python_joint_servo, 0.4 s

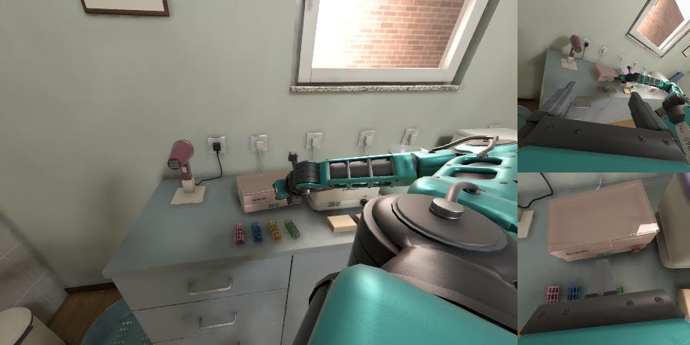R joints 88 112 -106 129 -143 56 74, 343 -530 113, 54 -41 -73, -61 -79 0, 0. L joints 41 22 3 129 -88 89 13, 379 94 379, 25 -94 -23, -88 -32 34, 94. Torso joints 215. Camera 95 -73 479, 53 -70 -47, -80 -60 0
right.servo_j([1.529, 1.951, -1.846, 2.248, -2.500, 0.983, 1.292])
right.gripper.move(0.000)
left.servo_j([0.724, 0.387, 0.053, 2.246, -1.531, 1.559, 0.220])
left.gripper.move(0.094)
torso.move(0.215)

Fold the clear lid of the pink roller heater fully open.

right.servo_j([1.508, 1.837, -1.940, 2.111, -2.591, 0.890, 1.391])
